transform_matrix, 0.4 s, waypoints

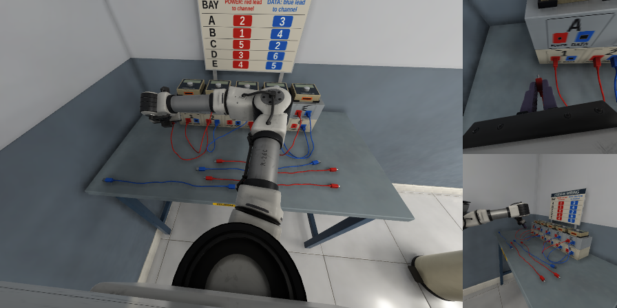R 790 323 104, 63 15 -77, 23 -97 0, 12. Base. Head 5 50. Camera 247 7 544, 64 6 -76, 9 -100 0
matrix: 0.744 0.234 0.626 0.790 0.180 -0.972 0.149 0.323 0.644 0.002 -0.765 0.104; gripper: 0.012
base: 0.000 0.000 0.000
head: 0.088 0.871

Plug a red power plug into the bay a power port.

matrix: 0.764 0.025 0.645 0.834 0.019 -1.000 0.016 0.289 0.645 0.000 -0.764 0.124; gripper: 0.000
